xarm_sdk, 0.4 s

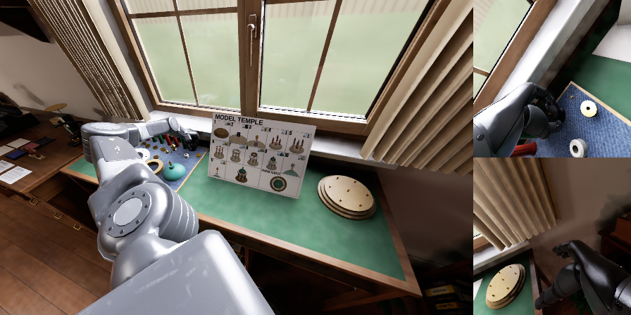R 627 -196 199, 1 80 -60, 100 -4 -4, 96, tips 15 -12 123, 21 106 124, 4 106 125, -13 107 122, -28 104 102. L 265 800 30, -5 15 -99, -95 -32 0, 27, tips 15 -24 125, 24 -66 126, 6 -66 125, -10 -40 66, -21 -39 60. Base. Head 54 41. Camera 70 70 586, 41 61 -68, 80 -59 -5
right.set_servo_cartesian([627.3, -196.4, 198.6, -176.0, -53.2, 84.5])
right.set_gripper_position(850)
right.move_thumb(15.0, -12.0, 123.1)
right.move_index(21.1, 105.6, 124.2)
right.move_middle(4.0, 106.2, 125.3)
right.move_ring(-12.5, 106.7, 121.6)
right.move_little(-28.1, 104.4, 102.2)
left.set_servo_cartesian([265.0, 800.5, 30.4, -179.9, 8.9, -71.4])
left.set_gripper_position(240)
left.move_thumb(15.4, -24.0, 124.5)
left.move_index(23.7, -65.9, 125.6)
left.move_middle(6.4, -66.2, 125.5)
left.move_ring(-9.8, -39.8, 66.0)
left.move_little(-21.3, -39.2, 59.7)
base.move(0.0, 0.0, 0.0)
head.move(53.7, 40.9)

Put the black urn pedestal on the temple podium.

right.set_servo_cartesian([627.4, -196.3, 198.6, -176.0, -53.1, 84.5])
left.set_servo_cartesian([264.9, 800.7, 32.9, -180.0, 8.8, -71.4])
left.set_gripper_position(92)
left.move_thumb(16.3, -36.1, 121.6)
left.move_index(22.8, -61.0, 124.8)
left.move_middle(6.4, -60.9, 123.7)
left.move_ring(-9.8, -39.8, 63.0)
left.move_little(-21.3, -39.2, 56.7)
